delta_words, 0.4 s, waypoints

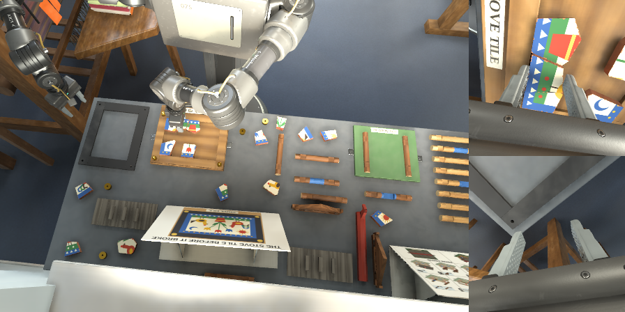R -592 1057 595, 0 100 0, -53 0 -85, 64. L -202 1136 564, 0 100 0, -10 0 -100, 48. Base. Camera 1179, 1 94 35, 100 -1 0

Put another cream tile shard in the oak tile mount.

R right 0 tipaway 0 L left 1 down 6 away 1 tipaway 0 close 10 B500500500
